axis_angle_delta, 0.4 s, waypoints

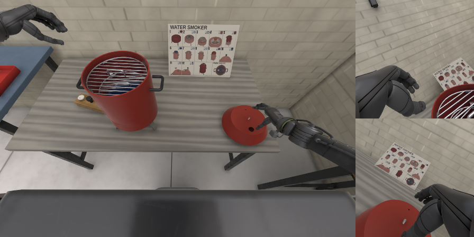R 460 -362 138, 32 27 -91, 94 0 33, 81, tips 12 -11 103, 18 88 105, 3 90 105, -11 90 102, -24 87 86. L 541 343 466, 37 -44 -82, -87 15 -47, 26, tips 13 -20 105, 17 -59 105, 3 -58 105, -11 -59 102, -24 -61 91. Base. Head 0 59. Camera 120 0 697, 51 0 -86, 0 -100 0

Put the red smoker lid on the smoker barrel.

right position: -3.2 -0.4 -2.1; rotation: -0.73 0.34 -0.60 0.5; thumb: 0.0 0.0 0.0; index: 0.0 0.2 0.0; middle: 0.0 -0.1 0.0; ring: 0.0 0.0 0.0; little: 0.0 0.0 0.0
left position: -0.1 0.0 -0.1; rotation: 0.40 0.92 -0.01 0.1; gripper: 2.6; thumb: 0.0 0.0 0.0; index: 0.0 0.0 0.0; little: 0.0 0.0 0.0
base: 0.0 0.0 0.0
head: -0.2 0.0
